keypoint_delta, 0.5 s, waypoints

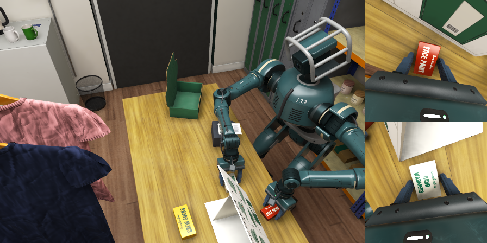R 198 1065 693, 5 95 -31, -99 0 -16, 69. L 352 1066 551, -15 98 -9, -49 0 87, 61. Base. Camera 1884, -1 70 71, 100 2 0

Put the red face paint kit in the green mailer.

R500500500494500499506500501 L500500500503500495497500506 B500500500
